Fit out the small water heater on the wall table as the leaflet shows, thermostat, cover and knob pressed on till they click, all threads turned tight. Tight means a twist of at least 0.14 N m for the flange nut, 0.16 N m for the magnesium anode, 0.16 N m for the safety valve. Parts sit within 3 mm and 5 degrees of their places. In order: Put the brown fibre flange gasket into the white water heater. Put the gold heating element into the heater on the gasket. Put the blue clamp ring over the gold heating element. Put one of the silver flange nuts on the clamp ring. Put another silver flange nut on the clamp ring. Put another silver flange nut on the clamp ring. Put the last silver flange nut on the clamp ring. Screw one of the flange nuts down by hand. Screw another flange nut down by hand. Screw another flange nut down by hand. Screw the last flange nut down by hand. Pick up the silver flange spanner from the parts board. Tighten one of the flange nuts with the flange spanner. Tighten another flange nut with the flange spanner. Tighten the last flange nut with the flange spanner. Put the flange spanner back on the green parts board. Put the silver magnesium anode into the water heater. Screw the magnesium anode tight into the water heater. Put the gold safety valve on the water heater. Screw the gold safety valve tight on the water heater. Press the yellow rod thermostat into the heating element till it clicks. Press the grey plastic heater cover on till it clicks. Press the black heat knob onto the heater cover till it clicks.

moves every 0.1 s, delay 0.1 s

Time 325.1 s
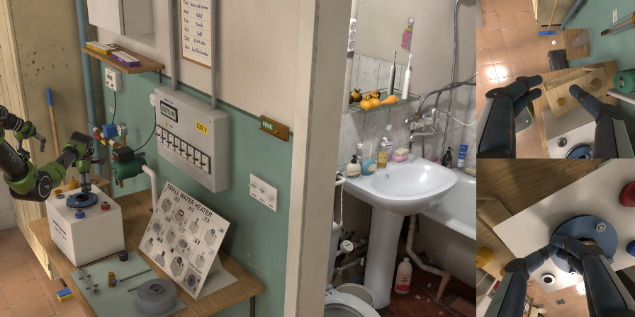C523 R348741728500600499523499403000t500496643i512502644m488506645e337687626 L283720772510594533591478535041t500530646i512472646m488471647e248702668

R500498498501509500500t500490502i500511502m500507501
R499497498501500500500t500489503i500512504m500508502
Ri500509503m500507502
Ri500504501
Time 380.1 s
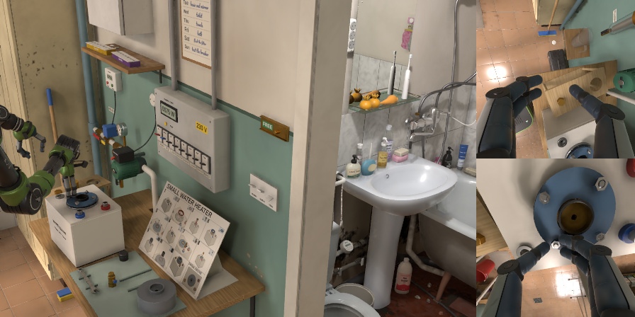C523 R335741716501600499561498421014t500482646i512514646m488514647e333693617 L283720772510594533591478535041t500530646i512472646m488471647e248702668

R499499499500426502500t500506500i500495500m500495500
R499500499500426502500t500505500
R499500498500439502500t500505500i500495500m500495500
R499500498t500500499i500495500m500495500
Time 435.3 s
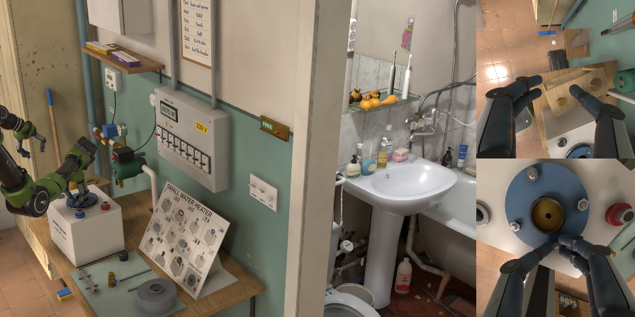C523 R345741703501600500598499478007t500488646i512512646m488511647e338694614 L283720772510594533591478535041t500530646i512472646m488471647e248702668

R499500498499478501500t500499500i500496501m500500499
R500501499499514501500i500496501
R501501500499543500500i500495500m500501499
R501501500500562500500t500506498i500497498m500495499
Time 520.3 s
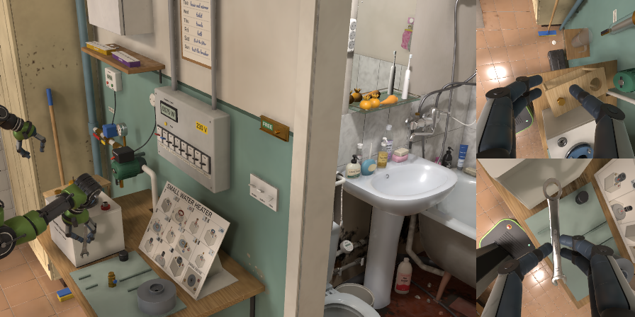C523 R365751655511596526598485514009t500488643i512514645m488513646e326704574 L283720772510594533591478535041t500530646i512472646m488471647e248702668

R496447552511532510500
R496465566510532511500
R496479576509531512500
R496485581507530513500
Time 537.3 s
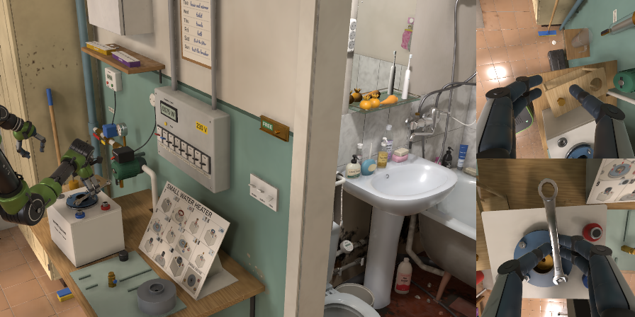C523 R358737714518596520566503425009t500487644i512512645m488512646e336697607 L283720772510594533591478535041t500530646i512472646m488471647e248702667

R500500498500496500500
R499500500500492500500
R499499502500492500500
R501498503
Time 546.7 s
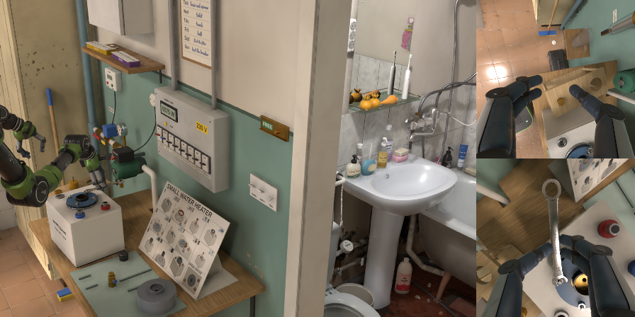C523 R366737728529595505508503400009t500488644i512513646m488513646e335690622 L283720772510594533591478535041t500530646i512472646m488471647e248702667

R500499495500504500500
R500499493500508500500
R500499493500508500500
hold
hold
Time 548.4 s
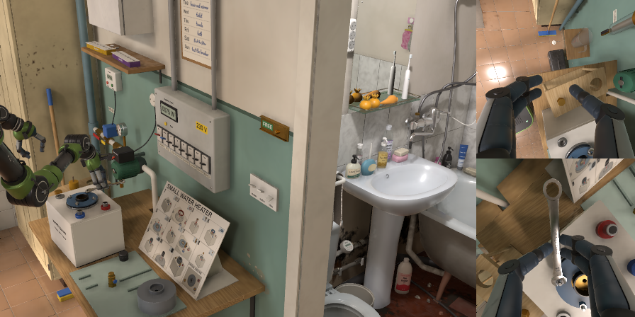C523 R367737728529595504504503400009t500488644i512513646m488513646e336690623 L283720772510594533591478535041t500530646i512472646m488471647e248702667

R507492514503481502500
R503493517504477502500
R499495517504476502500
R497498516504475503500
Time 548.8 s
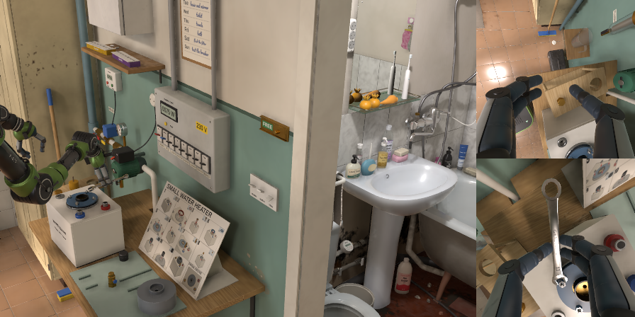C523 R369735733526596512523506403009t500488644i512513645m488513646e338689624 L283720772510594533591478535041t500530646i512472646m488471647e248702667

R495499516504475503500
R494499516503475504500
R492501516503475504500
R491501516503475504500
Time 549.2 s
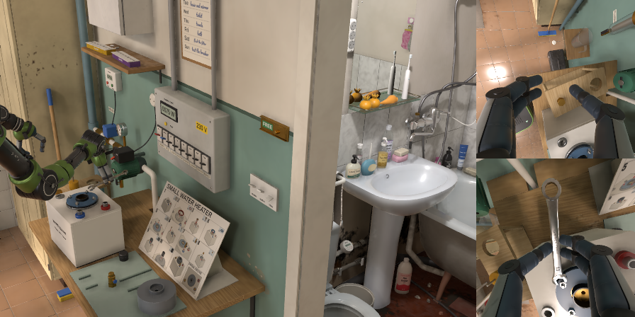C523 R367735739518596522549510413009t500488644i512513645m488513646e342686627 L283720772510594533591478535041t500530646i512472646m488471647e248702667

R493502513502479504500
hold
R498499503
hold
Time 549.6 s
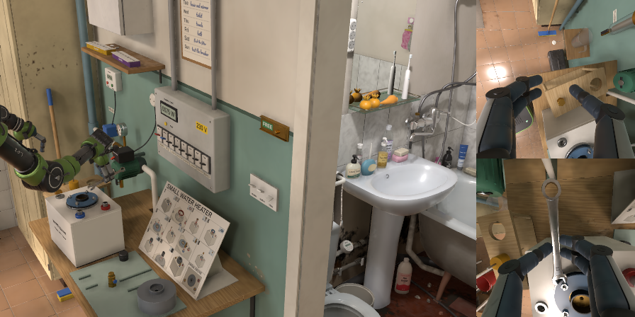C523 R365736743510596526565514426009t500488644i512513645m488513646e345682632 L283720772510594533591478535041t500530646i512472646m488471647e248702667

R499498498
hold
hold
hold
R499501497499499501500
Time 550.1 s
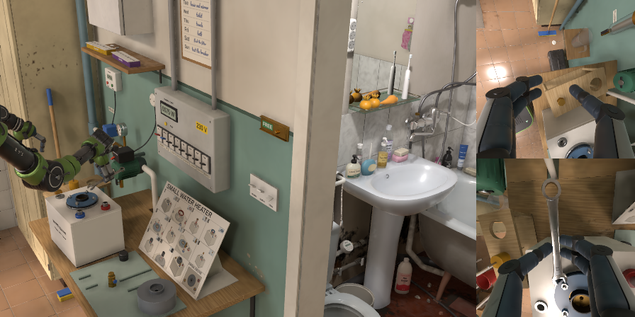C523 R365736743509596527566514426009t500488644i512513645m488513646e345681633 L283720772510594533591478535041t500530646i512472646m488471647e248702667

R497503495498498502500
R497504493
R497503493499498502500
R496501495500497500500
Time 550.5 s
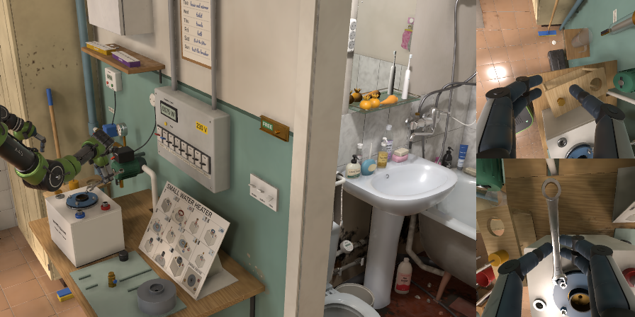C523 R364737742507597525567514427009t500488644i512513645m488513646e345681633 L283720772510594533591478535041t500530646i512472646m488471647e248702667

R495499498500495499500
R494498500500494498500
R493498502499493498500
R493498502499492498500
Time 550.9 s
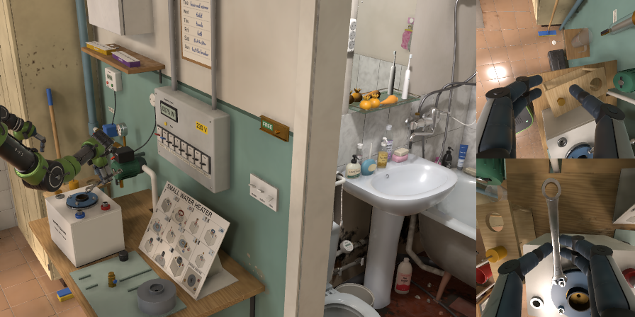C523 R363737742507597525571513431009t500488644i512513645m488513646e345681633 L283720772510594533591478535041t500530646i512472646m488471647e248702667

R493498503499491497500
R493498502500490497500
R493498502500490497500
R493497502499489497500
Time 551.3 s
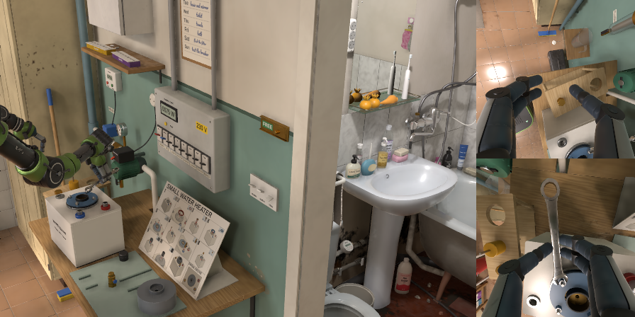C523 R360737744507597525578510438009t500488644i512513645m488513646e345679635 L283720772510594533591478535041t500530646i512472646m488471647e248702667

R493498502499489497500
R493498502499489497500
R493498501499490497500
R493498499500491497500
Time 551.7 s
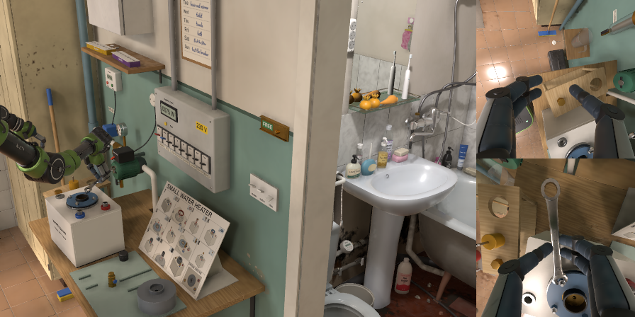C523 R358737745508597525585507448009t500488644i512513645m488513646e345677638 L283720772510594533591478535041t500530646i512472646m488471647e248702667

R493499497500491497500
hold
hold
hold
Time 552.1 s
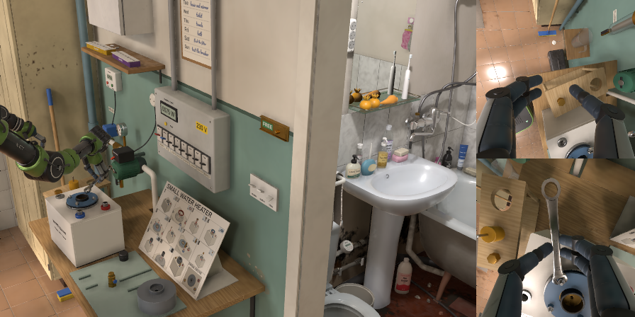C523 R356737745508596526589504455009t500488644i512513645m488513646e345676639 L283720772510594533591478535041t500530646i512472646m488471647e248702667

R499499498
hold
hold
R499500494
R499501490
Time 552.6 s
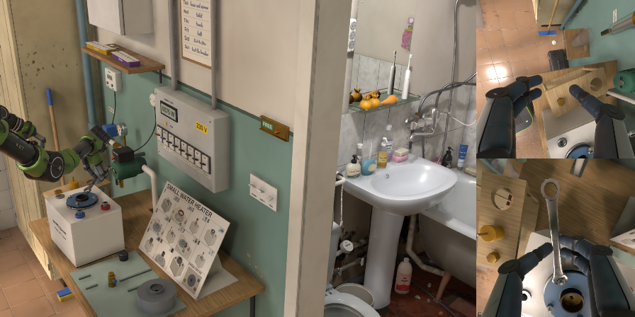C523 R356737745508596526590504456009t500488644i512513645m488513646e344676639 L283720772510594533591478535041t500530646i512472646m488471647e248702667

R499501490i500492497m500490496
hold
hold
hold
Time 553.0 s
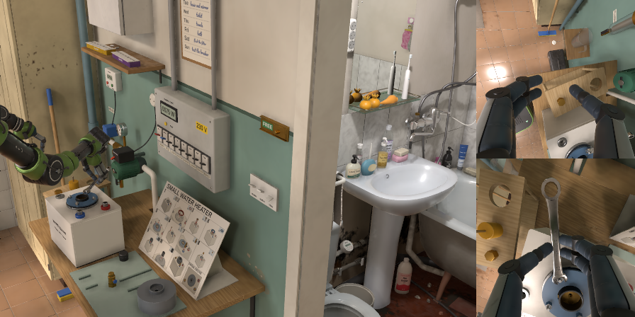C523 R356737743508596526590504456009t500488644i512513645m488513646e344678637 L283720772510594533591478535041t500530646i512472646m488471647e248702667

hold
R503500496500506500500
R505499494500512500500
R505499494500512500500
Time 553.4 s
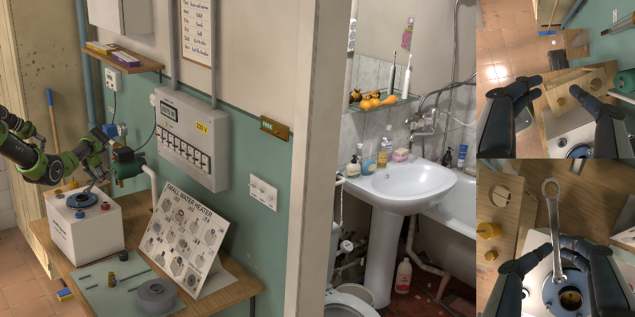C523 R356737743509596525589504455009t500488644i512513645m488513646e344678636 L283720772510594533591478535041t500530646i512472646m488471647e248702667

R503498495
hold
hold
hold
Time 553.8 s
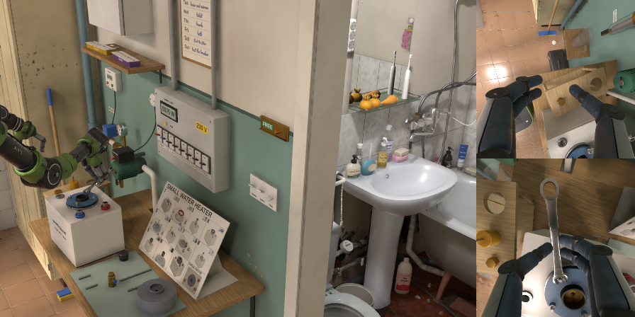C523 R357737742511596524584504446009t500487644i512513645m488513646e343680635 L283720772510594533591478535041t500530646i512472646m488471647e248702667

R504500494500509500500
R508500491500517500500
R511499488500524500500
R511499487500524500500
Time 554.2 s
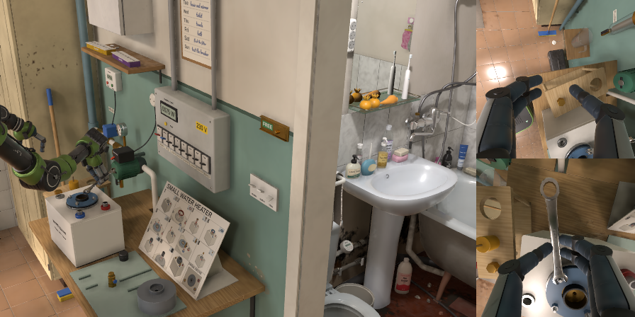C523 R359737741514596523578504437009t500487644i512513645m488513646e343681633 L283720772510594533591478535041t500530646i512472646m488471647e248702667

R508499489500518500500
R504499492500511500500
R502500495
hold
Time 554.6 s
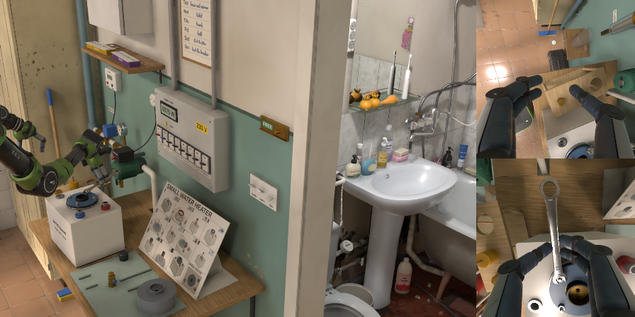C523 R361737738518596520565504424009t500487644i512513645m488513646e341685630 L283720772510594533591478535041t500530646i512472646m488471647e248702667

hold
hold
R503499493500508500500
R506499489500516500500
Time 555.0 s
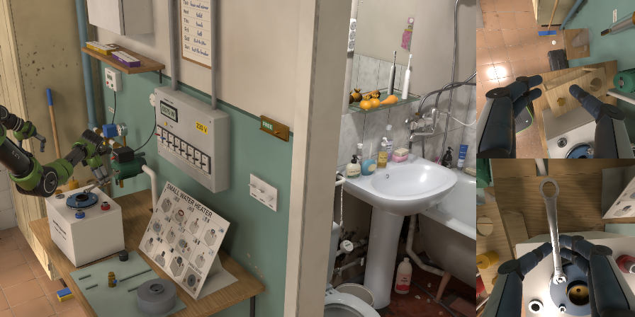C523 R361737738518596520564504423009t500487644i512513645m488513646e341685629 L283720772510594533591478535041t500530646i512472646m488471647e248702667

R508500485500523500500
R507500484500525500500
R505500487500519500500
Ri500494498
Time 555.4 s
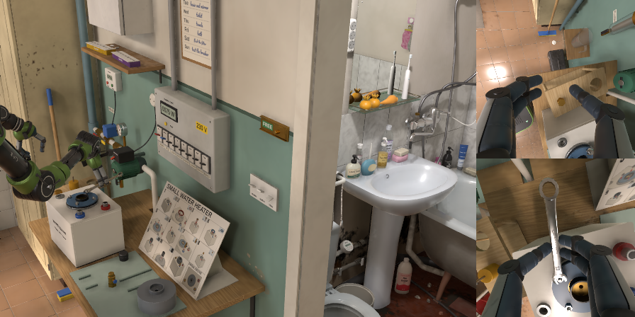C523 R364737735522596515545504411009t500487644i512512645m488512646e339687626 L283720772510594533591478535041t500530646i512472646m488471647e248702667

hold
hold
hold
hold
R499499498500495500500
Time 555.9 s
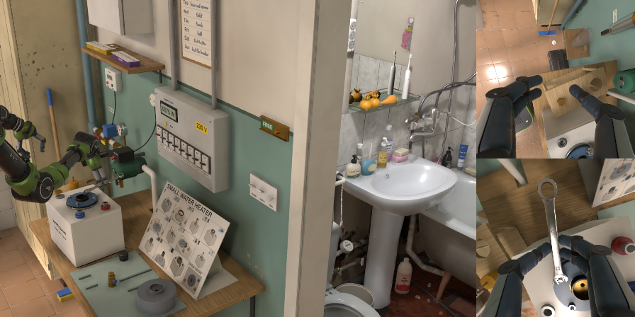C523 R364737734523596514539504408009t500486644i512512645m488512646e339688625 L283720772510594533591478535041t500530646i512472646m488471647e248702667

R499499501500491500500
R499499502
R501498502500495500500
R504496504
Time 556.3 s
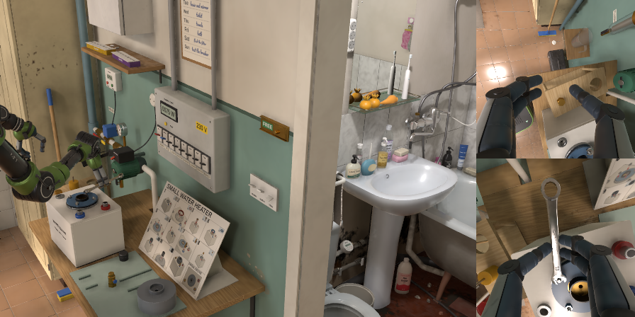C523 R364737735522596515545504411009t500487644i512513646m488512646e339688626 L283720772510594533591478535041t500530646i512472646m488471647e248702667

R507494506500499500500
R507492505
R505491503
R502491500500497501500
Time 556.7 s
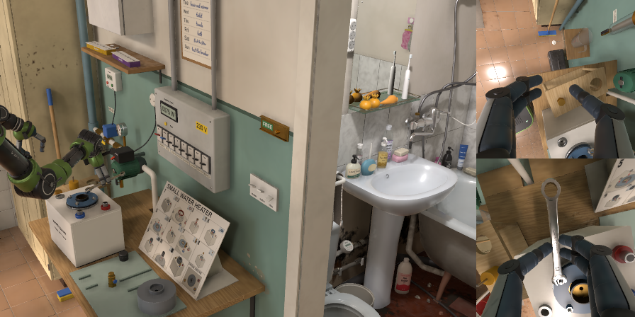C523 R365736737522596516547504412009t500487644i512513646m488512646e340686628 L283720772510594533591478535041t500530646i512472646m488471647e248702667

R499491498499492501500
R497491497498484503500
R495491498498475504500
R493492498498466506500
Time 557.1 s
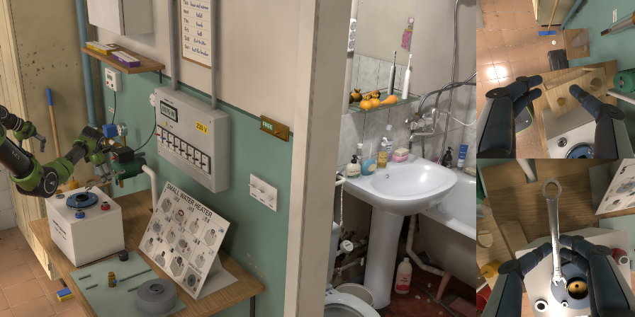C523 R365733737519597516555503417009t500487644i512513646m488512646e341685629 L283720772510594533591478535041t500530646i512472646m488471647e248702667

R491493498498460507500
R490495498500456507500
R489496498501454507500
R490498498503456507500
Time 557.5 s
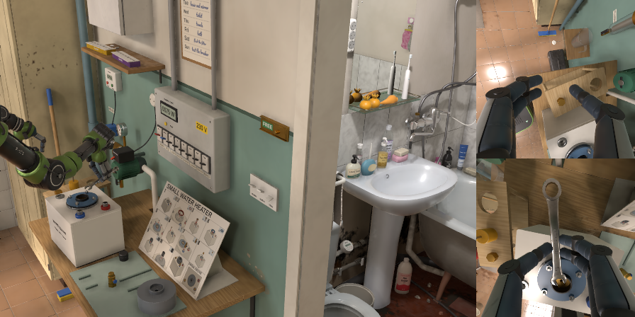C523 R362732737505598519585506448009t500487644i512513646m488512646e346680633 L283720772510594533591478535041t500530646i512472646m488471647e248702667

R491499498504460506500
R494501497504469505500
R496503497504478503500
R497507497502487502500
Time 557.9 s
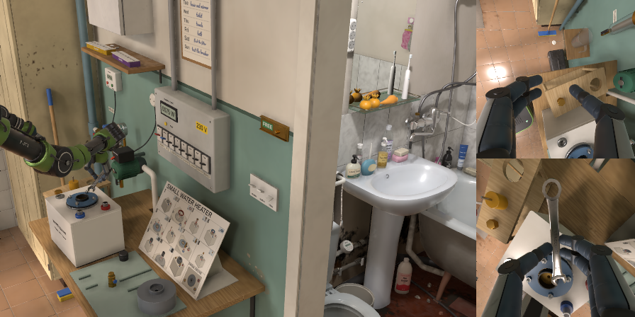C523 R359732737490597522598513488009t500487644i512513646m488512646e351672641 L283720772510594533591478535041t500530646i512472646m488471647e248702667

R498510497
R499508498
R500505498
hold
